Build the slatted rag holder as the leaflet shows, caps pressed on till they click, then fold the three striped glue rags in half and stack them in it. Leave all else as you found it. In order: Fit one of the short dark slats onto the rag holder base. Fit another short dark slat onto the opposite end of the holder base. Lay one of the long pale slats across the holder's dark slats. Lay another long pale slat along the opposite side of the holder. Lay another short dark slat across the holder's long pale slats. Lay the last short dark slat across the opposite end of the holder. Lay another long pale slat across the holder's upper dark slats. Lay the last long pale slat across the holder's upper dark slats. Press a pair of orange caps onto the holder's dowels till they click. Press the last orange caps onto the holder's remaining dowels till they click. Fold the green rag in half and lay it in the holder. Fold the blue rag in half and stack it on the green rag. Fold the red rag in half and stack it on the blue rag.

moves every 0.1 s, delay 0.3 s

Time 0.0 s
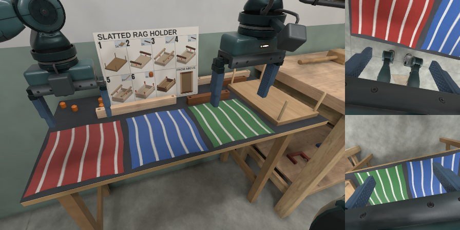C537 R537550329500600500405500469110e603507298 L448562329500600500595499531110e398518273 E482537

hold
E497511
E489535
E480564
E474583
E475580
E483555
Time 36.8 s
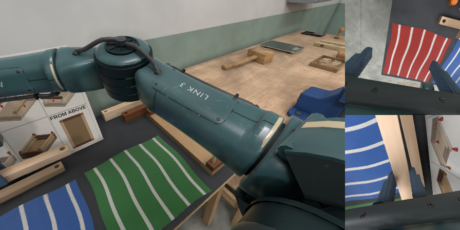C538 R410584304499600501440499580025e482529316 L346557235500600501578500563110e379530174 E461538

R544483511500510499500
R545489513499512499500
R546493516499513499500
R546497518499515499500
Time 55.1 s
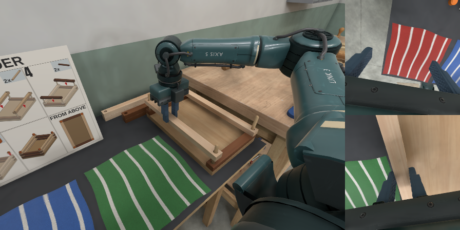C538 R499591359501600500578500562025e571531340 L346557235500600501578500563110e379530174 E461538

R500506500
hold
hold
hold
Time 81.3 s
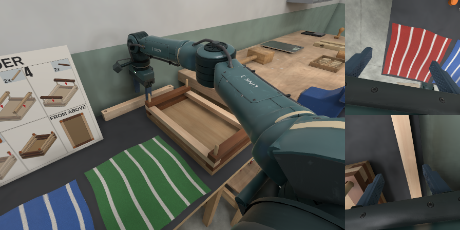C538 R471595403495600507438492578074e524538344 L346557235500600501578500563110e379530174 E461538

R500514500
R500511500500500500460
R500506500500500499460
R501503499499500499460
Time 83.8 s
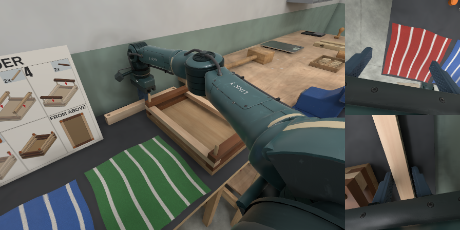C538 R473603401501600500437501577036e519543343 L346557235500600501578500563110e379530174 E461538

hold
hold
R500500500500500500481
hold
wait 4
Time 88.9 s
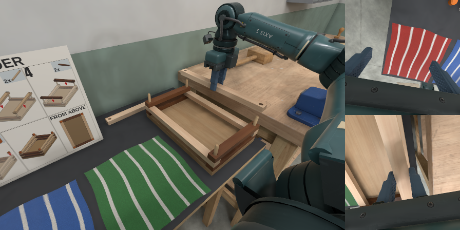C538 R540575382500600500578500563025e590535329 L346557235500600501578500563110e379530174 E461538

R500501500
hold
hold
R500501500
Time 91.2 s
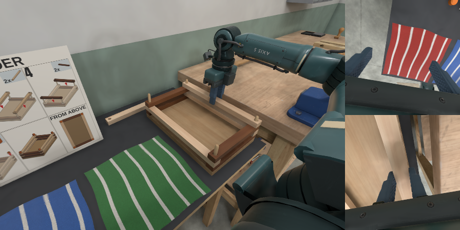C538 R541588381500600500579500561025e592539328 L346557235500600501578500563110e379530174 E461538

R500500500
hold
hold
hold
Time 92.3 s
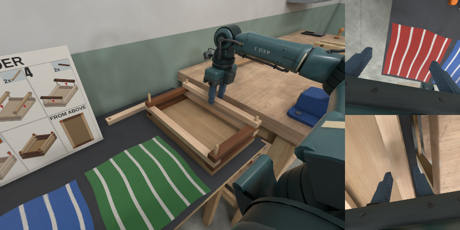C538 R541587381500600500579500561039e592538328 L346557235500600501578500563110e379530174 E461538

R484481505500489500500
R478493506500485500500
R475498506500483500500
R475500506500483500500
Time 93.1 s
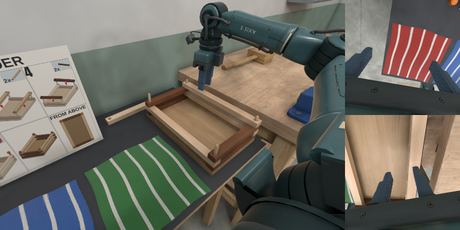C538 R529574385500600500558500582039e581531334 L346557235500600501578500563110e379530174 E461538

R475500506501484500500
R475500507501483500500
R475500507500483500500
R475500507500483501500e477494506
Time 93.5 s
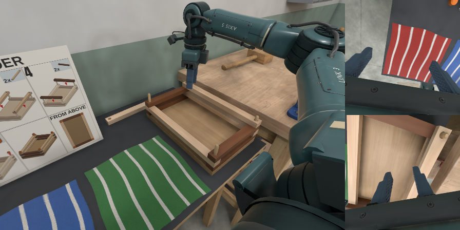C538 R519574388501600499537500593039e572529339 L346557235500600501578500563110e379530174 E461538

R475500506500484501500
R475500506500484500500
R475501507500483500500
R475500507501483500500
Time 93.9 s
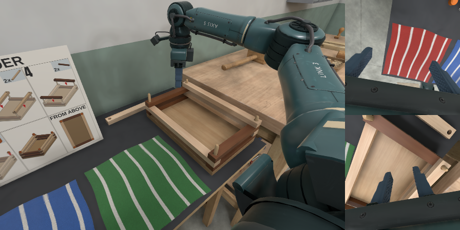C538 R506574391500600499509500600039e561527342 L346557235500600501578500563110e379530174 E461538

R476500506501483500500
R475500506500483500500
R475500507500483500500
R475500507501484500500
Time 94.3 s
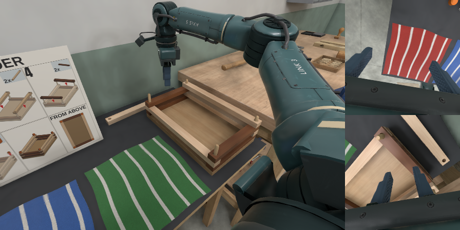C538 R495574394501600500483501599039e549526344 L346557235500600501578500563110e379530174 E461538

R475500507501484500500
R476501507500484500500
R478505506500485500500
R481510506501487501500
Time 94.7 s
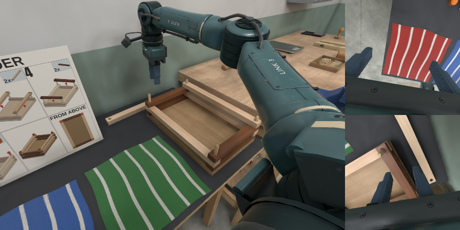C538 R484574397501600500458501591039e536527345 L346557235500600501578500563110e379530174 E461538

R488520504501492501500
R494529502500497500500
R498532502500499500500
R499531502
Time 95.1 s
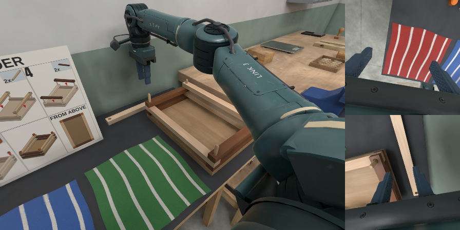C538 R474576400501600500439501579039e521529342 L346557235500600501578500563110e379530174 E461538

R500528501
R499523501
R500516501
R500509500
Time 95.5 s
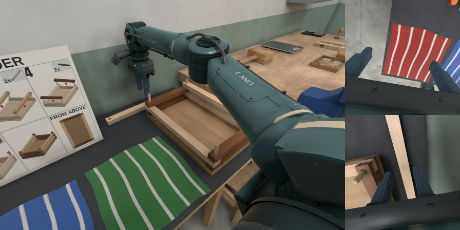C538 R473590401501600500436501577039e519536343 L346557235500600501578500563110e379530174 E461538

R500504500
hold
hold
R500502500
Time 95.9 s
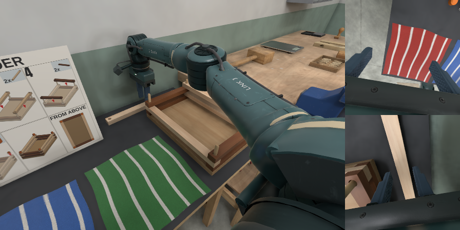C538 R473597401501600500436500577039e519539343 L346557235500600501578500563110e379530174 E461538

R500505500
R500509500
R500512500
R500513500
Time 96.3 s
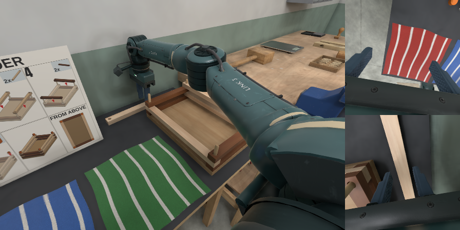C538 R473598401500600500436500577039e519540343 L346557235500600501578500563110e379530174 E461538

R500513500
R500509500
R500506500
hold
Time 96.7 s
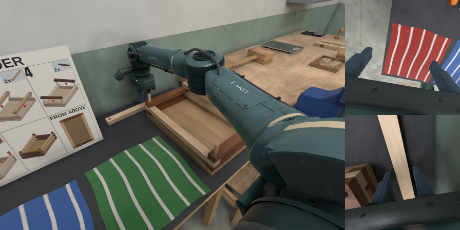C538 R473603401501600500436500577039e519542343 L346557235500600501578500563110e379530174 E461538

hold
hold
R500500500500500500478
hold
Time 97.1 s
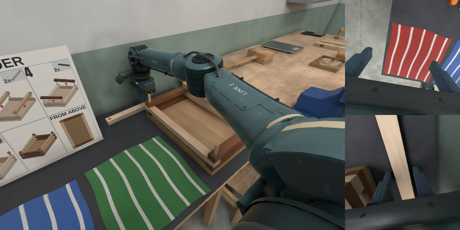C538 R473606401501600500436500577039e519544343 L346557235500600501578500563110e379530174 E461538

hold
hold
hold
hold
hold
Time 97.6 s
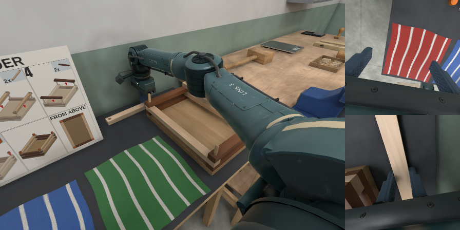C538 R473606401501600500436500577025e519544343 L346557235500600501578500563110e379530174 E461538

hold
R500497500
R500492500
R500485500
R500479500
R500470500
R501464499
R501460499
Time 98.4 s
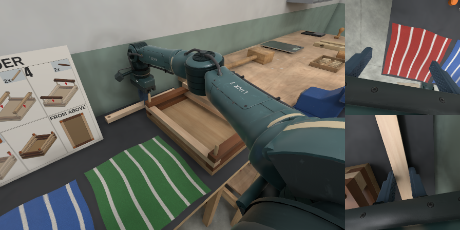C538 R473603401501600500436500577025e519542343 L346557235500600501578500563110e379530174 E461538

R501458499
R501458497500501500500
R503463494500503500500
R509475487500509500500
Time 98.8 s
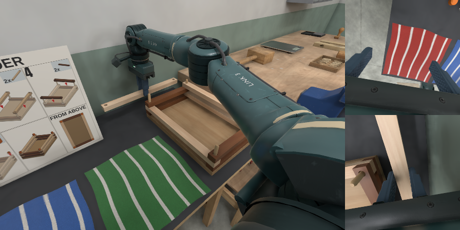C538 R473587401500600500436500577025e519535343 L346557235500600501578500563110e379530174 E461538

R515488480500514500500e541487507
R518496476499516500500
R517499475499517500500
R517500476499517500500
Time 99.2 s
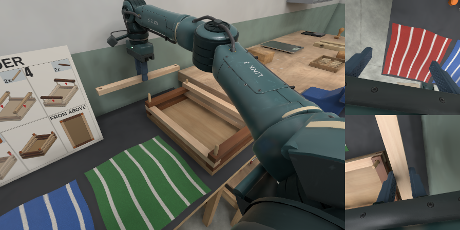C538 R474573399500600500440500580025e524527343 L346557235500600501578500563110e379530174 E461538

R516501477499517500500
R515501479499518500500
R514500480499518500500
R513500481499517500500
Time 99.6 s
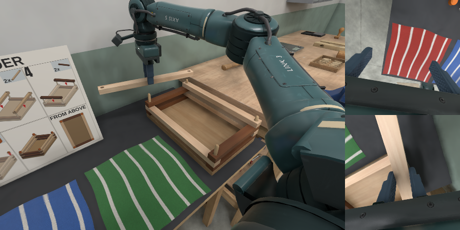C538 R482571387500600501464500593025e542524344 L346557235500600501578500563110e379530174 E461538

R512500482500517500500
R511500484500517500500
R510500484499517500500
R510500485499517500500
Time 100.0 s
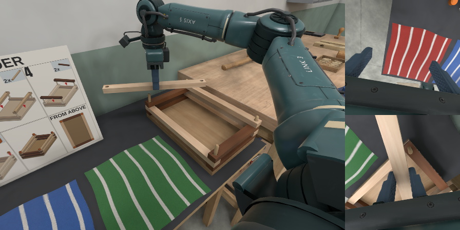C538 R488571378500600500490500600025e553524343 L346557235500600501578500563110e379530174 E461538

R510500485500517500500
R510500485500517500500
R509500486499516500500e512498496
R509500486499517500500
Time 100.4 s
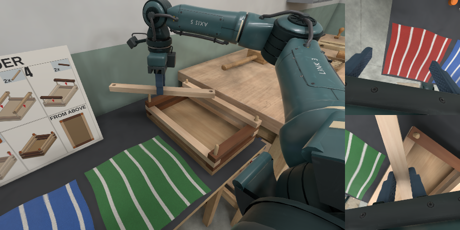C538 R493571371500600500517500599025e561525342 L346557235500600501578500563110e379530174 E461538

R509500486500517500500
R510500486500517499500
R510500486500517499500
R509500486500516500500
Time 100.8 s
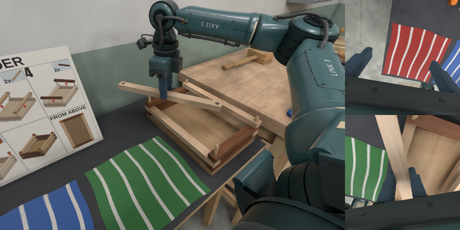C538 R497571365499600500542500591025e567525340 L346557235500600501578500563110e379530174 E461538

R509500487499515500500
R508502489499513500500
R506505491500511500500
R504509493500509500500
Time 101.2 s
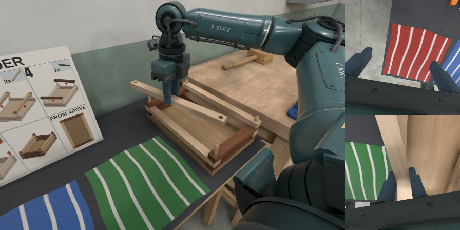C538 R501572358500600501564499577025e572526338 L346557235500600501578500563110e379530174 E461538

R503512494500507500500
R502511497
R501508499
hold
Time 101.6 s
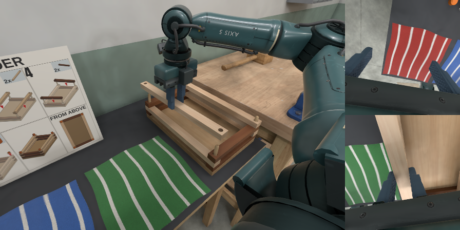C538 R504574354500600501577500564025e576528337 L346557235500600501578500563110e379530174 E461538

R500501500
hold
hold
R500501500500501500500
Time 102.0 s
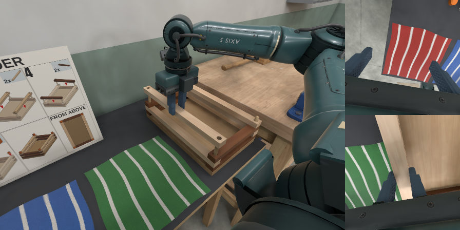C538 R504578353500600501579500562025e577529337 L346557235500600501578500563110e379530174 E461538

R500503500
R500505500
R500506500
R500506500
R500506500
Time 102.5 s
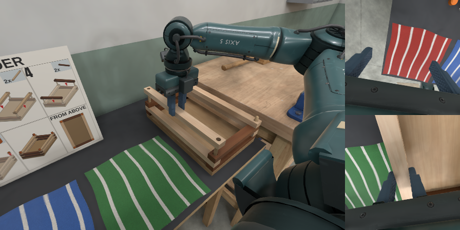C538 R504579353500600501579500561025e577529337 L346557235500600501578500563110e379530174 E461538

R500509500
R500511500
R500511500
R500510500e499499500
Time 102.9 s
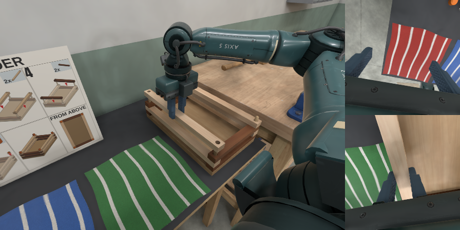C538 R504582353500600501579500561025e577530337 L346557235500600501578500563110e379530174 E461538

R500508500
R500505500
R500503500
hold
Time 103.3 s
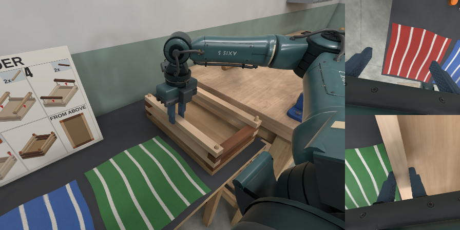C538 R504587353500600500579500561025e577531337 L346557235500600501578500563110e379530174 E461538

hold
R501501500500500500513
hold
hold
hold
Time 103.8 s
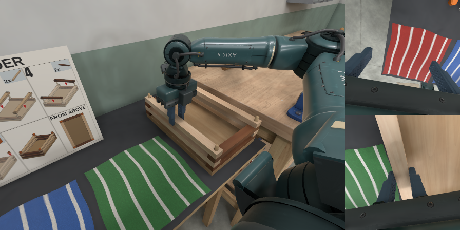C538 R504588353500600501579500561025e577531337 L346557235500600501578500563110e379530174 E461538

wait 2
R500497500 L499500501500500500460
R500492500 L498500502500501500460
R499486500 L496501504501504501460
R499481500 L495502507502506501460
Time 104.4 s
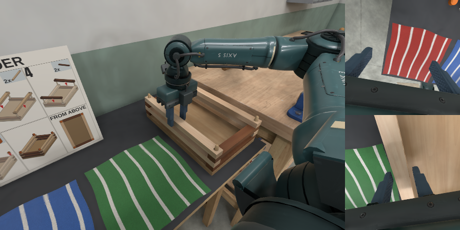C538 R505588353500600501579500561038e577531337 L346557235500600501578500563110e379530174 E461538

R498475499500499500500 L494503510502508501460
R496472498502498501500 L492504513503510502460
R490477495503497503500 L492507516504512503466
R485483492505495504500 L493509519506514503500
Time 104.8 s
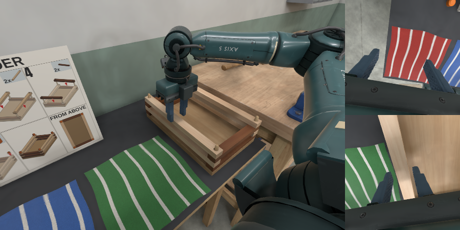C538 R504582353500600501579500561038e577530337 L344557237499600502581500558081e379530175 E461538

R481490490506494505500 L494510521507515503500
R479494489506493506500 L494511521507515503500
R479498489506492506500e495494501 L495511521507514502500
R478499489506492507500 L496511521507514502500
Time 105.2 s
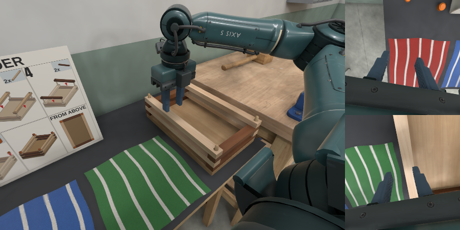C538 R500572351496600505576500565038e575527337 L341560244496600509591500543045e378530178 E461538

R477498488507493508500 L496511521507515502500
R477498488506493508500 L496511521508515501500
R477498488505492507500 L497511521508515500500e499502506
R477498488506492507500 L497511522507515500500
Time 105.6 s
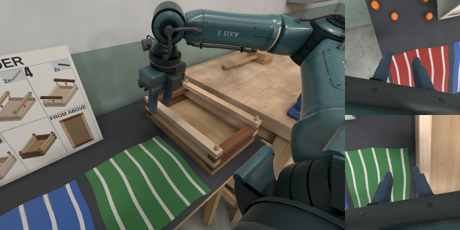C538 R491570347485598514568500573038e573524337 L339565254496598520598500521038e377532180 E461538

R477498488506493508500 L497510521507514500500
R477498488505493509500 L497511521508514500500
R477498487505492509500 L497511521508515499500
R477498487504492508500 L498511521507515499500
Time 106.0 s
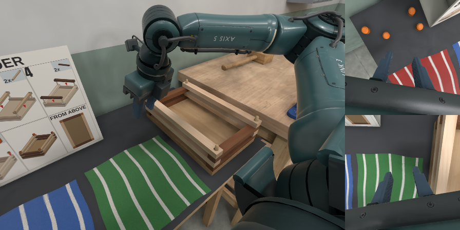C538 R480569341473594521559499581038e569523339 L337570263501595531600499497038e376534185 E461538

R475498486504492509500e488496502 L498512521507514499500
R473498485505492509500 L499514521506513498500
R473498485504492509500 L500515519505511498500
R473500485503493509500 L500517517504508499500
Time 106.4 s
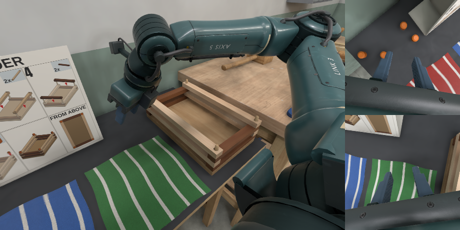C538 R470568336458588524549500587038e565523340 L336575273511591540597500475038e375537192 E461538

R472501484503493508500 L501518516503505499500
R472500483503494508500 L503520515
R472501484502494508500e477498502 L503521514
R472502484502494507500e477500503 L503520513
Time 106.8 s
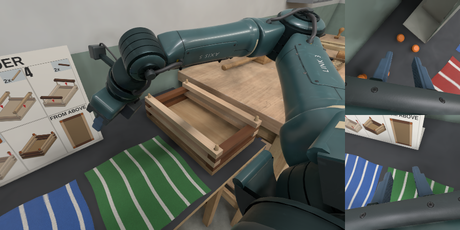C538 R459567330446580524540500592038e558522342 L336581280520587545591500460038e375541201 E461538

R475501486502495506500e479503503 L503518511
R481501488501496505500 L502514509
R487501492501497504500 L502510507
R492500495 L501506504
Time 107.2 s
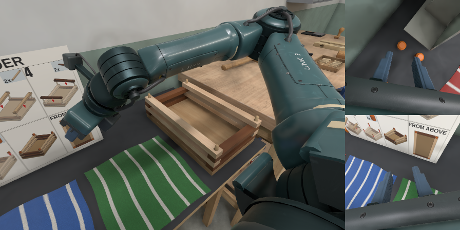C538 R445568322433572521530500595038e548523344 L337591288522586545590500457038e375545207 E461538

R496500498500499501500
L500500500500501500500
hold
hold
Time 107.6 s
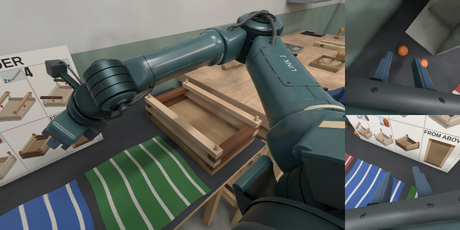C538 R438568318429567519526499597038e542524344 L338595291522586545590500457038e376547210 E461538

L500500500
hold
L500502501
L501504502
L502508504
L503511506
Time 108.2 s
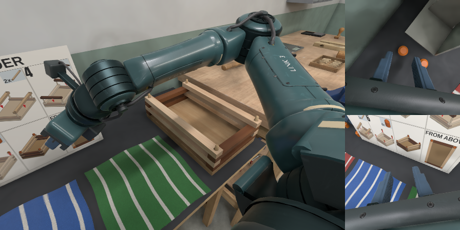C538 R438568318428567519525500597038e542524344 L338596291522586545590500456038e376547210 E461538

L504513507
L504514508
L504513507e502501504
L503509505e501500503
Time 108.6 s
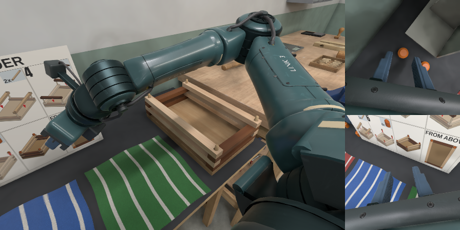C538 R438568318428567519525500597038e542524344 L338599293522586545590500456038e376548212 E461538

L501504502
L500503501
hold
hold
